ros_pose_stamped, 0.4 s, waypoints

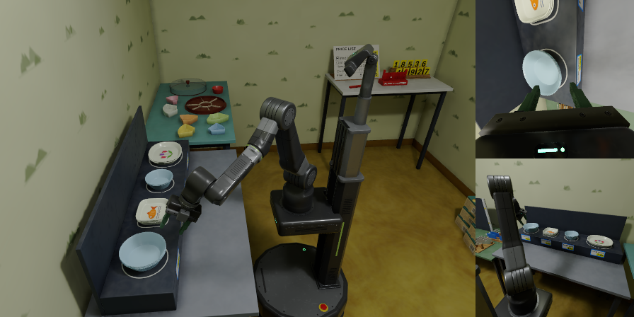R 605 347 241, 50 0 -86, -86 1 -50, 60. Base. Camera 439 1198 1055, -7 -84 -54, -100 8 -1
pose: {position: {x: 0.6050, y: 0.3474, z: 0.2411}, orientation: {x: -0.680, y: 0.686, z: -0.185, w: 0.183}}
gripper: {position: 0.0599}
base: {forward: 0.0000, left: 0.0000, turn_left: 0.000}

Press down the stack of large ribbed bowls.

pose: {position: {x: 0.5494, y: 0.3140, z: 0.2640}, orientation: {x: -0.680, y: 0.686, z: -0.183, w: 0.183}}
base: {forward: 0.0000, left: -0.0002, turn_left: 0.000}
